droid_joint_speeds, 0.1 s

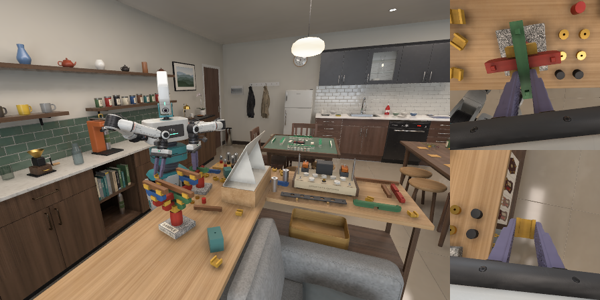R joints 121 33 -118 130 -89 87 147, 375 -208 140, 23 -34 -91, -83 -56 0, 33. L joints 98 14 -88 86 -83 94 111, 461 16 162, 0 0 -100, 62 -79 0, 19. Torso joints 402. Base. Camera 1659 -597 660, -78 56 -28, 59 81 -3

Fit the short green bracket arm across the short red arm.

[0.00, 0.00, 0.00, 0.00, 0.00, 0.00, 0.00, 0.83, -0.04, 0.00, -0.03, 0.01, -0.04, -0.04, 0.00, 0.93, 0.000, 0.000, 0.000, 0.00]
